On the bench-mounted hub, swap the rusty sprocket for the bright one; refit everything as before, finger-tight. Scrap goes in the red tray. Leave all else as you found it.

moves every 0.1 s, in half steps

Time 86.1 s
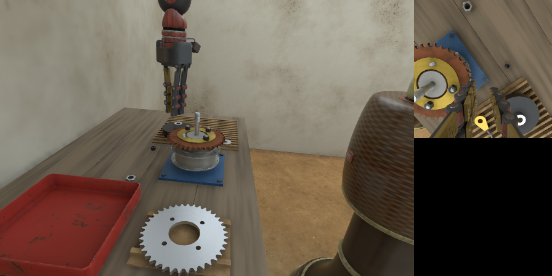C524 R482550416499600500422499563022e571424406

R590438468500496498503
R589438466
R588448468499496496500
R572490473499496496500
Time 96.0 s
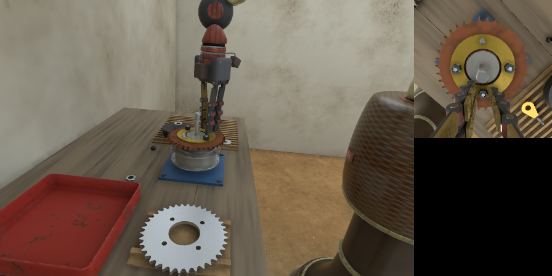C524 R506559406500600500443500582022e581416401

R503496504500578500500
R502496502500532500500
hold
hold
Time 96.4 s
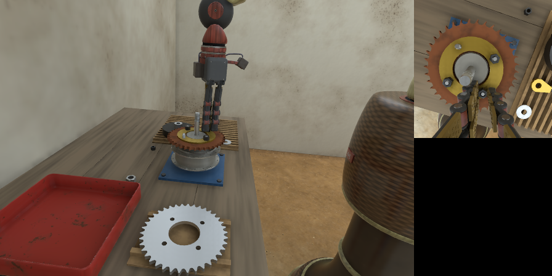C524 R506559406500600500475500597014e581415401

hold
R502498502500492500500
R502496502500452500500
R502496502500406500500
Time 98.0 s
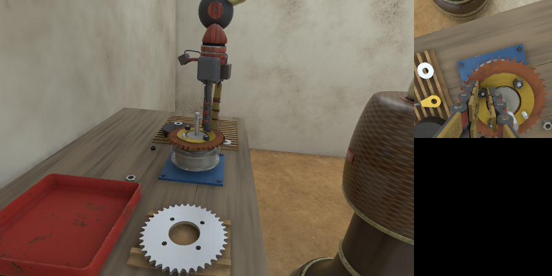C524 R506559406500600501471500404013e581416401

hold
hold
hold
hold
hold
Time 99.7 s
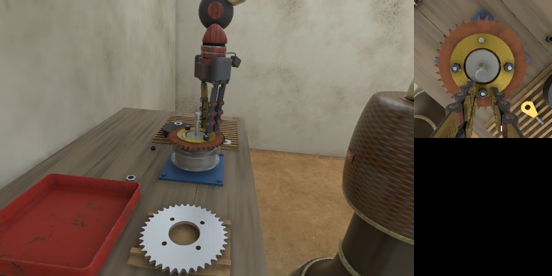C524 R506559406499600500444500583022e581415402

R503496504500576500500
R502496502500532500500
R502496502
hold
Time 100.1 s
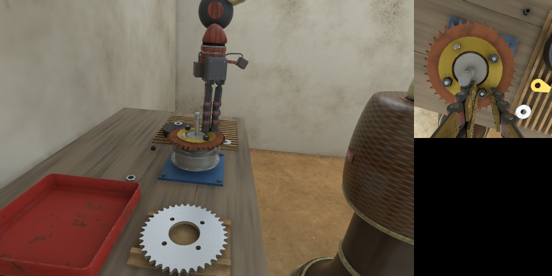C524 R506559407500600500475500597017e581415402

hold
hold
hold
R502496502500492500500
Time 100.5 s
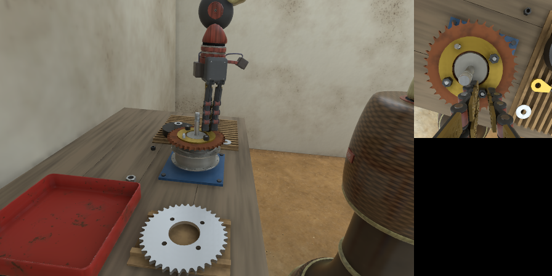C524 R506559406500600500475500597013e581416402

R500496502500452500500
R500496502500406500500
R500496502500380500500
R500496502500374502500
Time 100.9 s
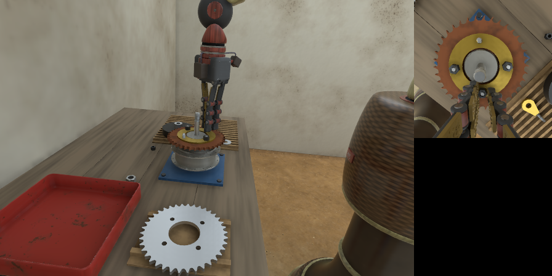C524 R506559406500600500430500571013e580416402

R500496502500374502500
R502496500500374500500
R502496500500374500500
R502496500500374500500
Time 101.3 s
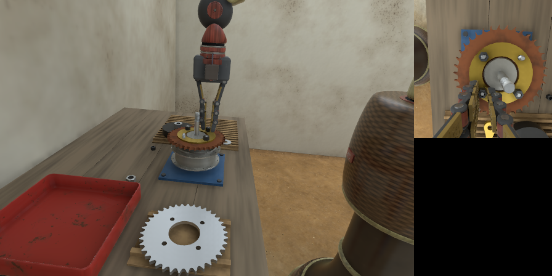C524 R505559406500600500400500491013e580416401

R502496500498374500500
R502496502498374500500
R502496502500374502500
R504496501500384502510
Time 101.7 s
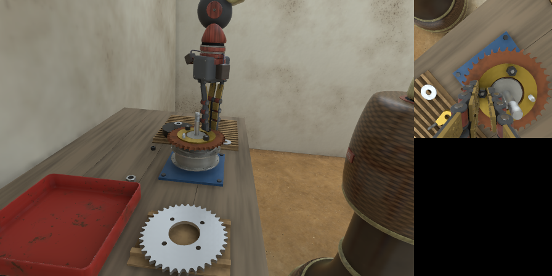C524 R505559406500600500443500418013e580416401

R502496502500424502509
R502496502500468500500
hold
hold
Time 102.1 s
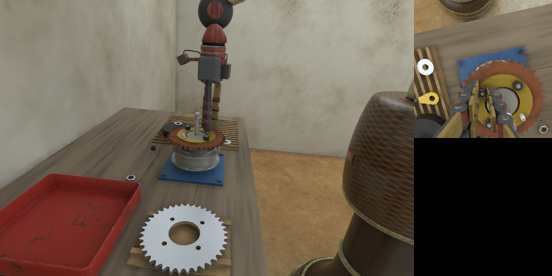C524 R506559406500600500474500403014e581416401

hold
hold
hold
R504496499500508500500
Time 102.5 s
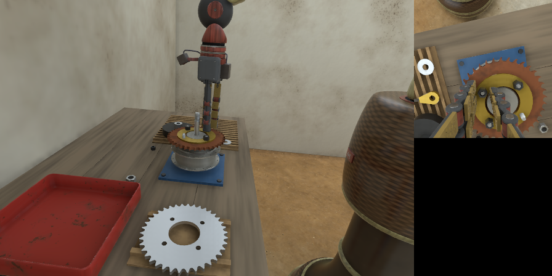C524 R505559406500600500474500404022e581416401

R502496502500548500500
R502498502500594500500
R502498502500620500500
R504498501500624500500
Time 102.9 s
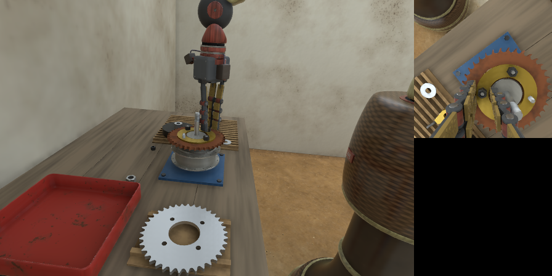C524 R506559406500600500428500430022e580416401

R502496502500624500500
R502496502500626500500
R502496502500626500500
R502496502500626500500
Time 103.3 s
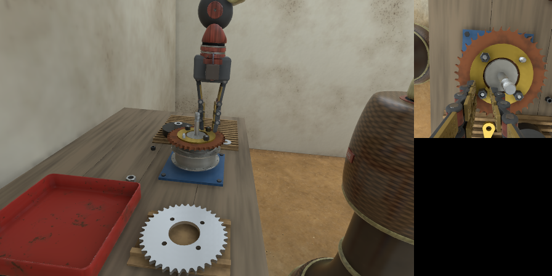C524 R506559406500600500401500510022e581416401

R502496502500624500500
R502496502500624500500
R504496501500624500500
R505496503500618500487
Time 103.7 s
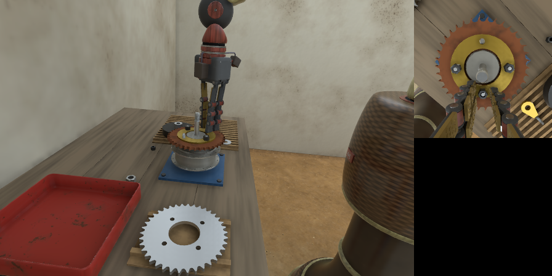C524 R506559406499600500444500583022e581415401

R503496504500578500500
hold
hold
R502496502500500500500
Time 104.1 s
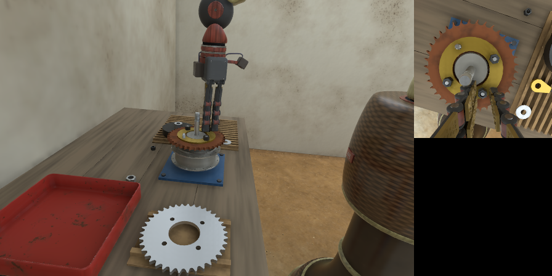C524 R506559406499600500475500597017e581415402

hold
R502496502
hold
R502496502500492500500
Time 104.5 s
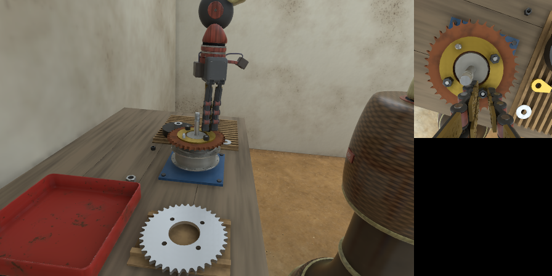C524 R506559406500600500475500597013e581415402

R502496502500452500500
R502496502500406500500
R502496502500380500500
R502496502500376500500
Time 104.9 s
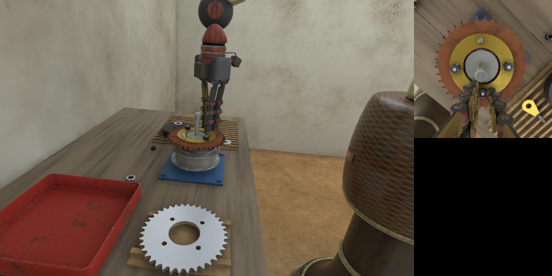C524 R506559406500600500429500570013e581416401

R502496502500376500500
R502496502500376502500
R502496502498374502500
R502496502500374500500
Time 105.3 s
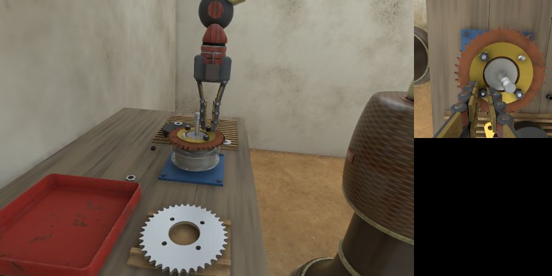C524 R506559406499600500400499491013e581415402

R502496502500374500500
R502496502500374502500
R502496502500376502500
R502496502500384500510
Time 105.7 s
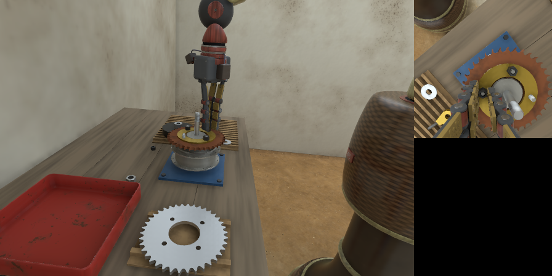C524 R506559406499600500443500418013e581415401

R502496502500424500509
R502496502500468500500
hold
hold
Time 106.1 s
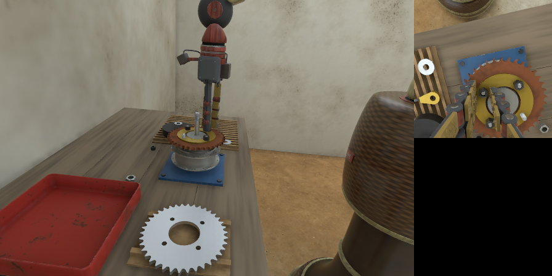C524 R506559406500600500474500404022e581416401

hold
R502496502500508500500
R502496502500548500500
R502496502500592500500
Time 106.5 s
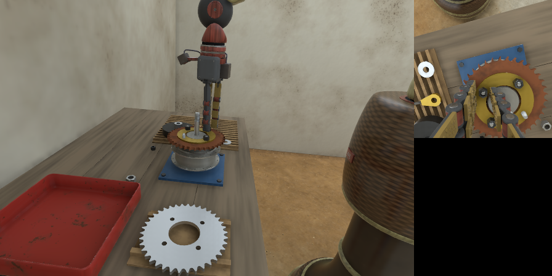C524 R506559406500600500462500407022e581416401

R504498501500620500500
R502496502500626502500
R502496502500626502500
R502496502500624500500
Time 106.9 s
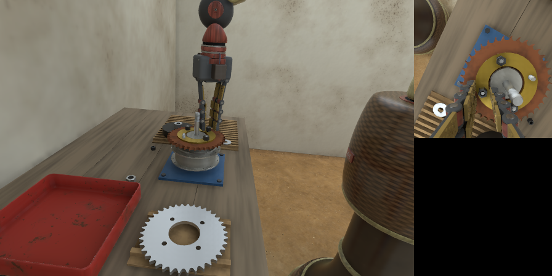C524 R506559406499600500406499467022e581415401

R504498501500624500500
R502496502500626500500
R502496500500626500500
R502496502500626500500
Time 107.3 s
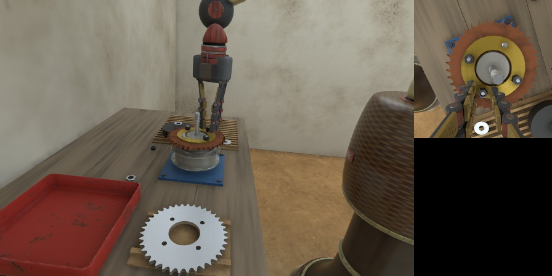C524 R506559406499600500414499551022e581415401

R502496502500624500500
R503496504500616500486
R501496504500576500500
R503496504500532500500
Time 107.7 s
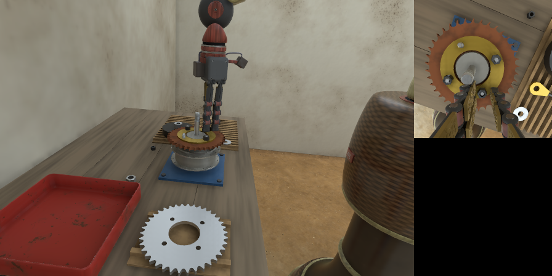C524 R506559407500600501472499596022e581415401

Re480500503
hold
hold
hold
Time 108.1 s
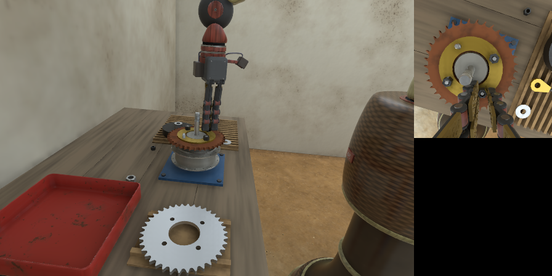C524 R506559406500600500475499597013e580415402

hold
hold
hold
R500496502500452500500
R500496502500404500500
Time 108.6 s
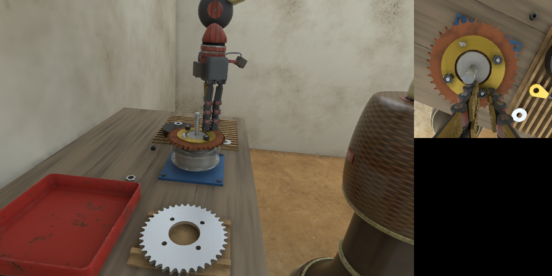C524 R506559406500600500456500590013e580415402

R500496502498376500500
R500496502498374502500
R500496500500374502500
R500496500500372502500
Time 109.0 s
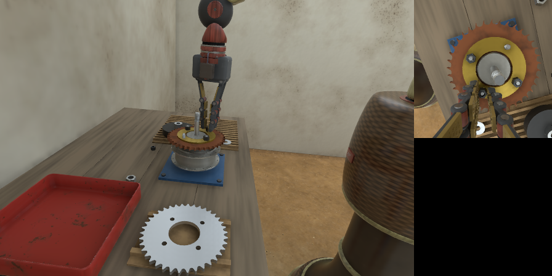C524 R505559406500600500403500524013e580415402

R502496500500372500500
R502496500500374502500
R502496500500376502500
R502496500500376502500
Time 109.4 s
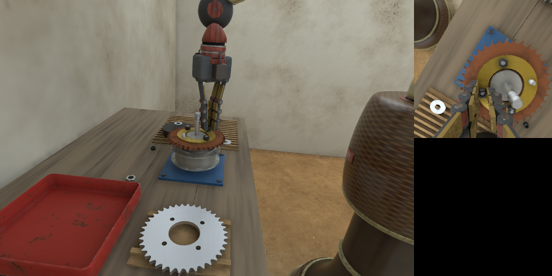C524 R505559406500600500419500441013e580415401

R502496502500374500500
R502496502500382500510
R502496502500424500509
R502496502498468502500
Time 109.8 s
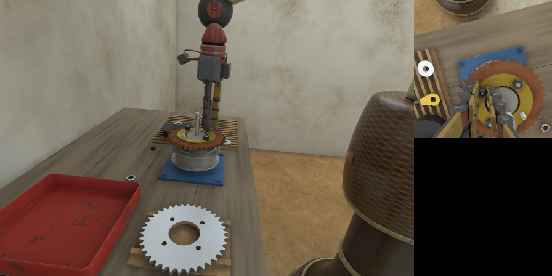C524 R506558406500600500473500404013e580415401

Re486502502
hold
hold
hold
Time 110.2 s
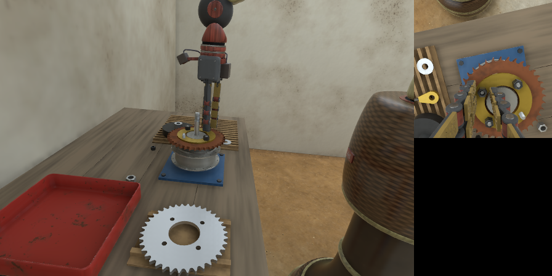C524 R505558406499600500474500404022e580414402

hold
R504496501500508500500
R504498501500548500500
R502498502500594500500
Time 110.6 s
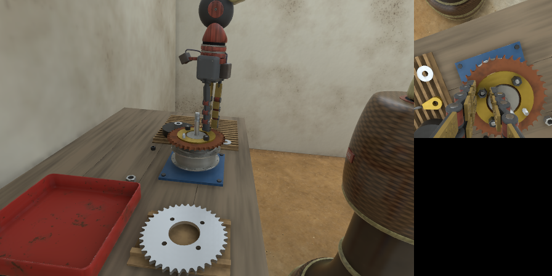C524 R506559406499600500454500411022e580414401

R502496502500620500500
R502496502500624500500
R502496502500626500500
R502496500500626498500
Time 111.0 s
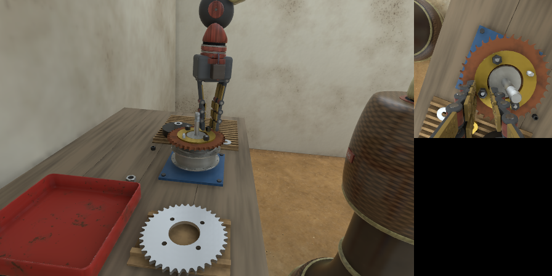C524 R505558406499600500403499478022e580414401

R502496500500626498500
R502498502500624500500
R504498501500624500500
R504496501500626500500
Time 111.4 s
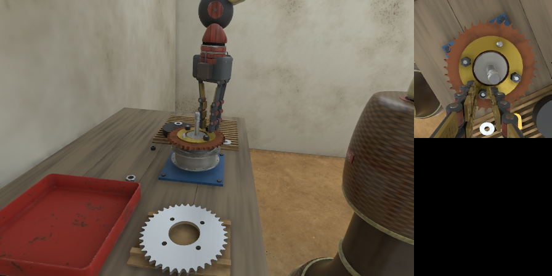C524 R506559406500600500420500560022e580415401

R503494504500626500500
R503496504500618500487
R503496504500576500500
R502496502500532500500
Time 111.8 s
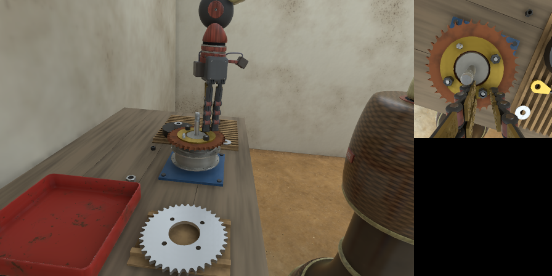C524 R506558406499600500474500597022e580414401

R502496502
hold
hold
hold
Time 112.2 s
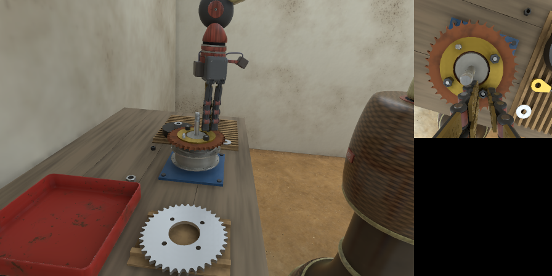C524 R506558406499600500475500597013e580414401

hold
R502496502500492500500
R502496502500452500500
R502496502500406500500
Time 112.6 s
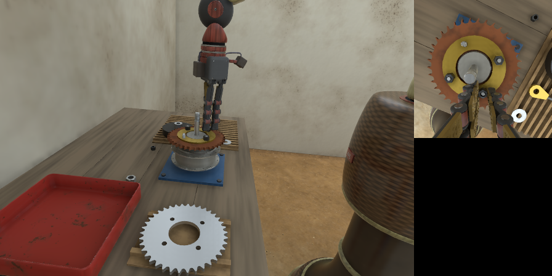C524 R506558406500600500455500589013e580415401

R502496502500380500500
R502496502500376500500
R502496502500376500500
R502496502500374502500
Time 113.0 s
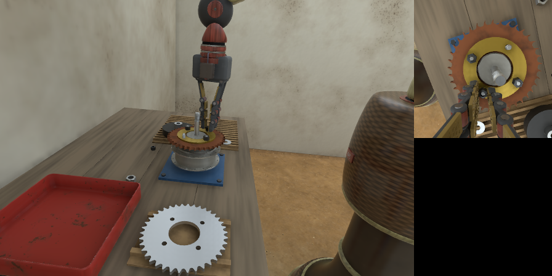C524 R506558406500600500403500524013e580415401

R502496502500374502500
R502496502500374500500
R502496502500376500500
R502496502500376500500
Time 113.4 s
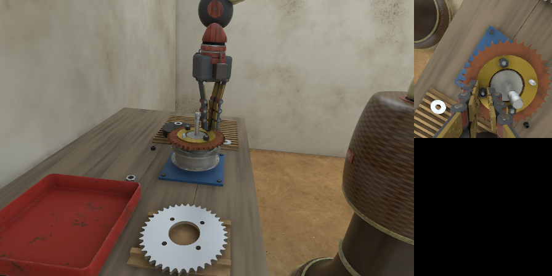C524 R506558406500600500419500441013e580415401

R502496502500374500500
R502496502500382500510
R502496502498422500509
hold
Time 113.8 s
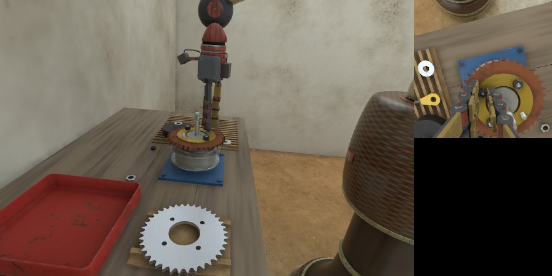C524 R506558406500600500473500404014e580415401

hold
R503496504500500502500
hold
R503496504500508500500
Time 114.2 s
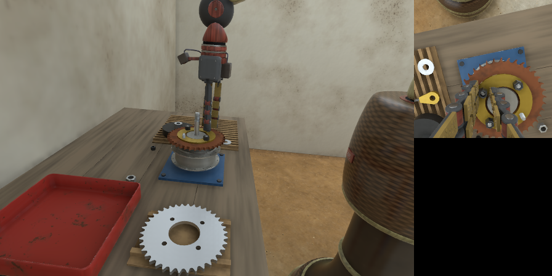C524 R506558406499600500474500404021e580414402

R500496502500550500500
R502498502500594500500
R502498500500620500500
R504496499500624500500
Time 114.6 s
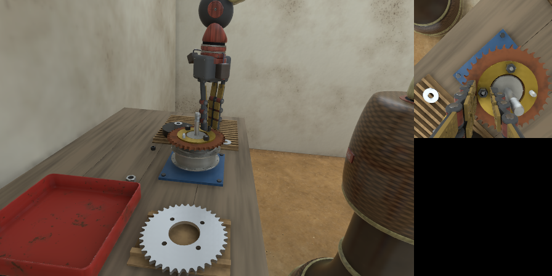C524 R506558406499600500421499439022e580415402

R502496500502626500500
R502496502500626500500
R502496502500626500500
R502496502500624500500
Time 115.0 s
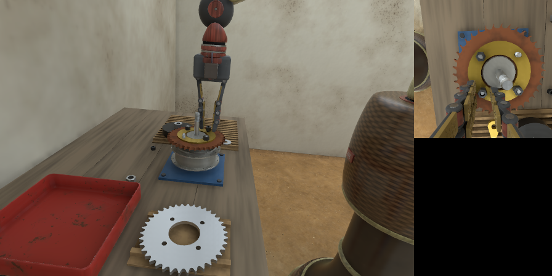C524 R506558406499600500402499521022e580414402

R502496502500624500500
R502498502500626500500
R503496504500626500500
R503498504500618500487
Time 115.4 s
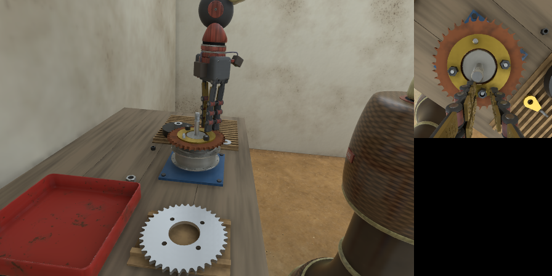C524 R506558406499600501453499588022e580415401

R503496504500576500500
R502496502498532500500
hold
R502496502500500500500
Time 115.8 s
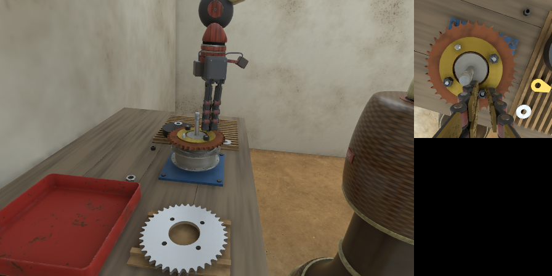C524 R506558406499600500475500597013e580415402

hold
R502496502500492500500
R502496502500456500496
R502496502500418500504
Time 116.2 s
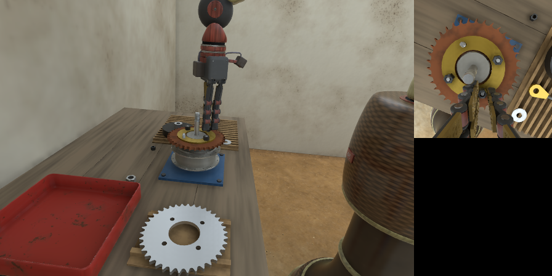C524 R505558406500600500457500590013e580415402

R500496502500396500500
R500496502500390500500
R500496502500390502500
R502496502500390502500
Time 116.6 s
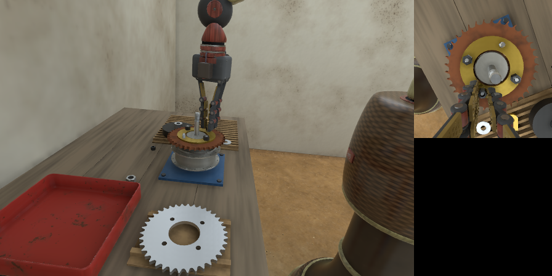C524 R505558406500600500407500537013e580415402

R502496502500390502500
R502496502500390500500
R502496502500390500500
R502496502500398500500
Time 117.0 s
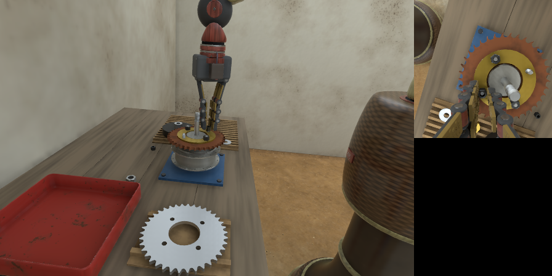C524 R505558406500600500408500462013e580415402

R502494502500432502500
R502492502
hold
hold
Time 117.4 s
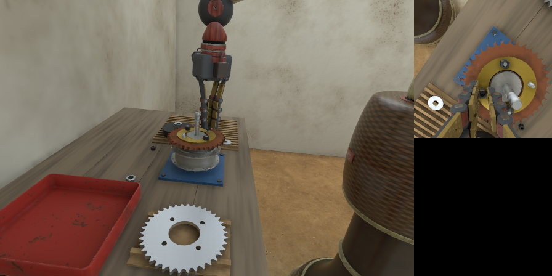C524 R505558406499600500417500444013e581414401

R502496502500500500500
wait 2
R502484502
R502468502
R502444502
